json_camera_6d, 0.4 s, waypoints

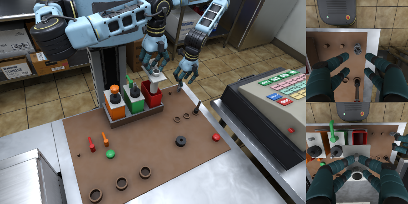R 1 -132 717, -5 71 70, 89 -29 36, 3, tips 18 -10 127, 19 9 127, -19 19 130, -19 -19 131. L 149 -104 910, -10 65 75, 89 -28 37, 32, tips 18 24 131, 19 -24 131, -19 -24 131, -19 23 131. Base. Camera 703, 9 -65 -75
{"right": {"position": [0.001, -0.132, 0.717], "rotation": [-0.455, -0.644, 0.615, 0.889, -0.288, 0.356], "gripper": 0.003, "thumb": [0.018, -0.010, 0.127], "index": [0.019, 0.009, 0.127], "middle": [-0.019, 0.019, 0.130], "ring": [-0.019, -0.019, 0.131]}, "left": {"position": [0.149, -0.104, 0.910], "rotation": [-0.450, -0.703, 0.551, 0.887, -0.282, 0.365], "gripper": 0.032, "thumb": [0.018, 0.024, 0.131], "index": [0.019, -0.024, 0.131], "middle": [-0.019, -0.024, 0.131], "ring": [-0.019, 0.023, 0.131]}, "base": [0.000, 0.000, 0.000]}

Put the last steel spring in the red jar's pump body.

{"right": {"position": [0.000, -0.140, 0.742], "rotation": [-0.446, -0.640, 0.625, 0.893, -0.279, 0.352], "gripper": 0.000, "thumb": [0.019, 0.001, 0.122], "index": [0.019, -0.010, 0.116], "middle": [-0.019, -0.012, 0.114], "ring": [-0.019, 0.013, 0.114]}, "left": {"position": [0.147, -0.085, 0.935], "rotation": [-0.451, -0.698, 0.557, 0.888, -0.287, 0.360], "gripper": 0.021, "thumb": [0.019, 0.019, 0.131], "index": [0.019, -0.018, 0.131], "middle": [-0.019, -0.019, 0.131], "ring": [-0.019, 0.018, 0.131]}, "base": [0.000, 0.000, 0.000]}
